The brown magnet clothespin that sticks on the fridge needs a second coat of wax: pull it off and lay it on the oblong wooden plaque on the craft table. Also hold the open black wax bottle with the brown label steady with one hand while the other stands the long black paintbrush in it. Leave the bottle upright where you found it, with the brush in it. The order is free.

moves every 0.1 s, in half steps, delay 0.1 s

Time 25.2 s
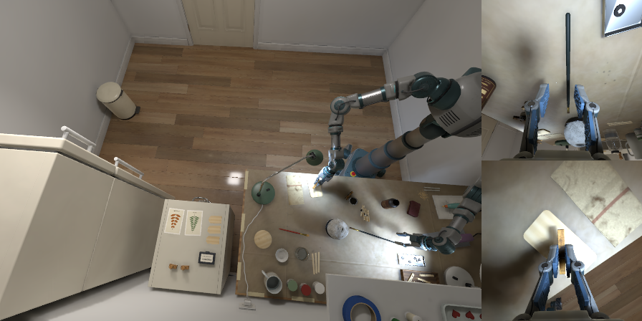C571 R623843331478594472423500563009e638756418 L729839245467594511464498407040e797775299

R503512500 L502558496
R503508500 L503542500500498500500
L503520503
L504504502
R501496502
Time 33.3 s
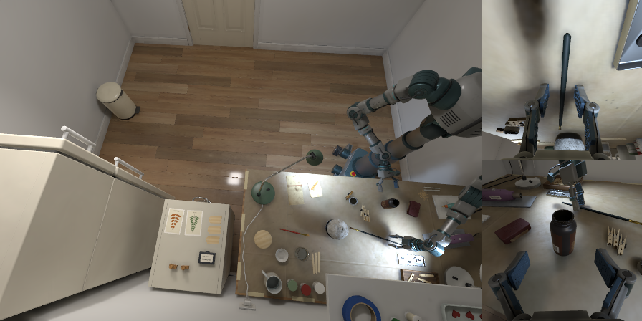C571 R730834318521538410403500477096e676786429 L729853242465593511469500405040e789771297

hold
L501494502
L501494502500500500460
hold
hold
hold
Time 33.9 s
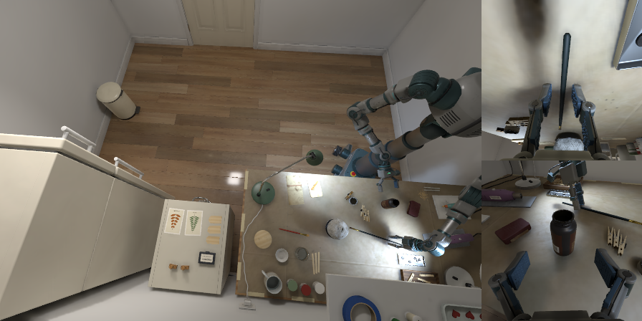C571 R730834318521538410403500477096e676786429 L729853242465593511469500405024e789771297

hold
hold
hold
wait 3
L498494504
hold
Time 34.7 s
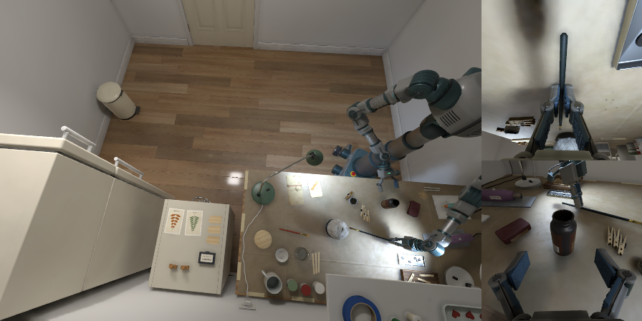C571 R730834318521538410403500477096e676786429 L729852242465593511469500405007e789771298

hold
L501496504
hold
R502500499 L501492502
R504510481 L501464502
R506520461 L501436504497504500500
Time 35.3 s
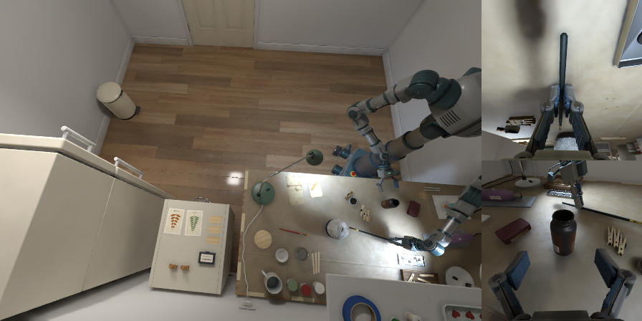C571 R730834318521538410403500477096e676786429 L728852242465593511469500405007e789772298

R510526447499500498500 L498422507488512502500
R512528440 L495422512481520503500
R513524442500502500500 L491434518479526502500
R511514448 L489448517476528502500
R509508458500500500500 L487454516474528504500
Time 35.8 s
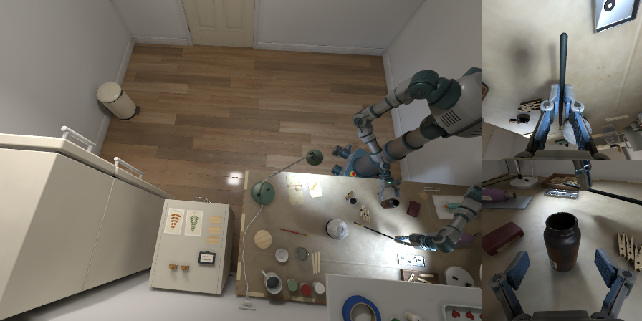C571 R733842304521537409403500478096e686791418 L727834245465594504456487411007e801776300

R505506469 L487454516474528504500
R504502483 L489456517473528502500
R500498497500500500460 L487456516474526504500
R500496503500500500460 L487456516474526504500
R498496504500500500460 L487456516473528502500e515502503
